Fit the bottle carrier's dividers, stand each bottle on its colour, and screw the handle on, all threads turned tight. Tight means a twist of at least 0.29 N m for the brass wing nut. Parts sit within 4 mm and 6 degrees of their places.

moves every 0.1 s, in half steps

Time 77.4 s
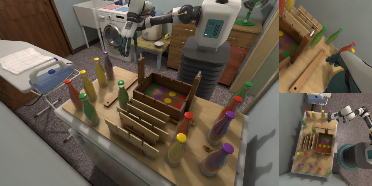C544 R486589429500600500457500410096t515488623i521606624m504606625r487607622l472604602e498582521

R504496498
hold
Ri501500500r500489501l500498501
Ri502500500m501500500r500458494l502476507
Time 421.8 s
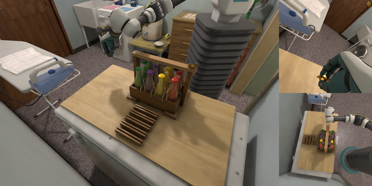C544 R452594435500600499429501571010t515533624i522557626m504559626r487552621l472555609e524553477

B497499439
B498499447
B499499455
B499499464
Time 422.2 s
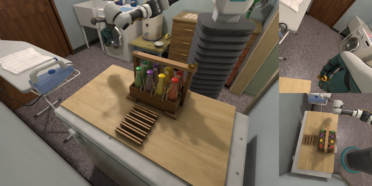C544 R445594466500600499441501580010t515533624i522557626m504559626r487552621l472555609e522554498

B499499472
B499499481
B499500491
hold
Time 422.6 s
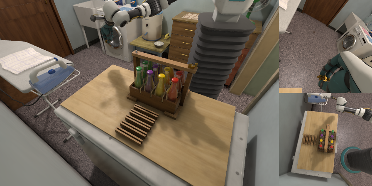C544 R443594476500600499445501583010t515533624i522557626m504559626r487552621l472555609e522554506

hold
hold
hold
hold
hold
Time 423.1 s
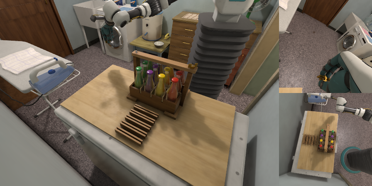C544 R443594475500600499444500583010t515533624i522557626m504559626r487552621l472555609e522554506

R508490494500496500500
R511480481500490500500
R518464463498480501500
R523452445496472500500
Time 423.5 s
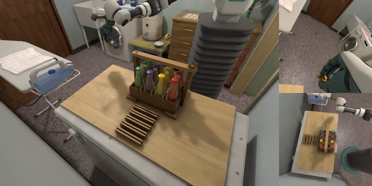C544 R445591471500600499439501579010t515533624i522557626m504559626r487552621l472555609e522553506

R529442431496466500500
R531436421496464500500
R532438423497462499500t501515495r501500501
R532444427497462499500
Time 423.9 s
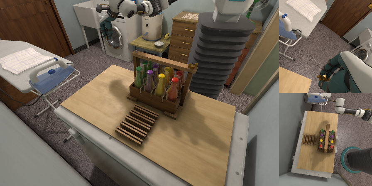C544 R450579456501600496421503561010t515533624i522558626m504559626r487552621l472555609e522553502

R533452434497460499500
R532458441497462499500
R532464445499460498500
R533466447500460500500
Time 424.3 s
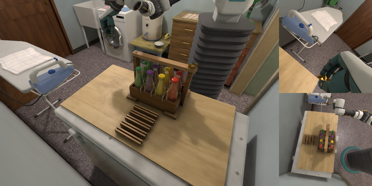C544 R457571443503600496407504537010t515533624i522558626m504559626r488552622l472555609e523555497

R533468449498460501500
R535470453498462501500
R534472455500462500500
R534476455500462500500
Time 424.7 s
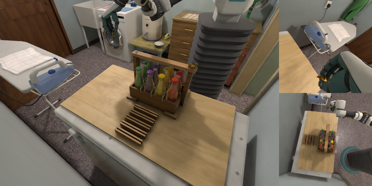C544 R463566433503600497401504510010t515533624i522558626m504559626r488552622l472555609e524556493

R533478458500462500500
R533478458501460502500
R534480460499462503500
R537482461498462501500
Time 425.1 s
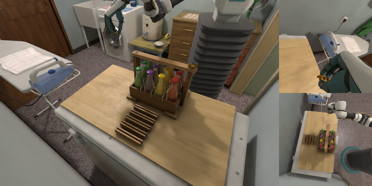C544 R469562424503600498402503482010t515533624i522558626m504559626r488552622l472555609e525557490

R538484462500462500500
R538486464501460502500
R539492466499460503500
R541496470499460503500
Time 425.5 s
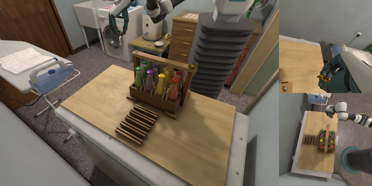C544 R477560417502600499410502456010t515533624i522558626m504559626r488552622l472555609e526557489

R543500473500462500500
R544506477500462500500i498491497r500498499
R544514481501462502500
R544520486499462503500
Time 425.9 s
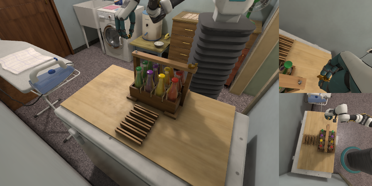C544 R484562412502600500423501436010t516533624i521558626m504559626r488552622l472555609e526558492

R541522489499462503500
R536520492498462501500
R526518494500464500500
R516516497500468500500
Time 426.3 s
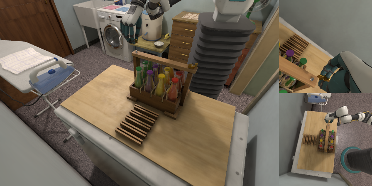C544 R491567410500600500444500417010t516533624i520558626m504559626r488551621l472555609e523556500

R510514498500478500500
R505510497500488500500
hold
hold
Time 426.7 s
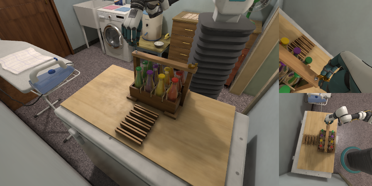C544 R493570410500600500456500410010t516533624i520558626m504559626r488551621l472555609e523555503

R503496501498500501500
hold
hold
hold
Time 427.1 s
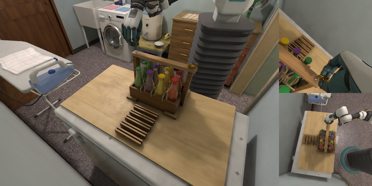C544 R493570410500600500456500410010t516533624i520558626m504559626r488551621l472555609e522554504

hold
hold
R501498497
hold
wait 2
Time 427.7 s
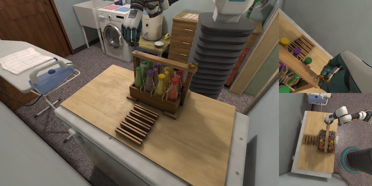C544 R493570409500600500456500410010t516533624i520558626m504559626r488551621l472555609e523554503

R505506497
R508518494499500498500
R507524492t500514496i500491497r500501500
R506522495497500499500
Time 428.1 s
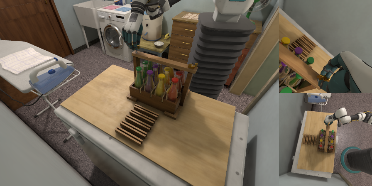C544 R494574408501600499456500410010t516533624i521558626m504559626r488551621l472555609e524557502

R505518497
R504512500
R503506501
hold
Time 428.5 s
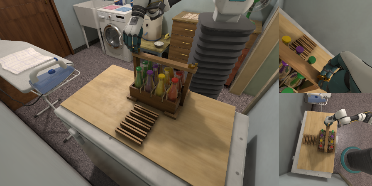C544 R494577408501600498456499410010t516533625i521558626m504559625r488552621l472555609e524558503

hold
R502498499500504500500
R502498499500510500500
R502498499500518500500
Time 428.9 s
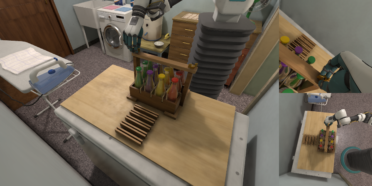C544 R494577408501600498452499412010t515533625i521558626m504559625r488552621l472555609e525559503

R502498499500526500500
R502498499500534500500r500498499
R502498499500536500500
R502498499503538501500
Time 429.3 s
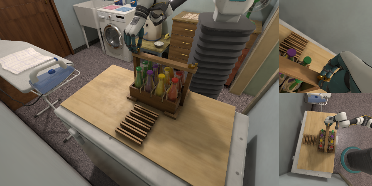C544 R494577408501600498433499426010t515533625i521558626m504559625r488552621l472555609e529565498

R502498499503538501500
R502498499500540500500
R501498502500538500500
R501498502500538500500
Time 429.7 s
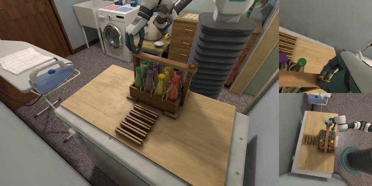C544 R494577408501600498415499447010t515533625i521558626m504559625r488552621l472555609e536572487

R501498502501538502500
R503496501501536502500
R503496501501530502500
R503496501500522500500
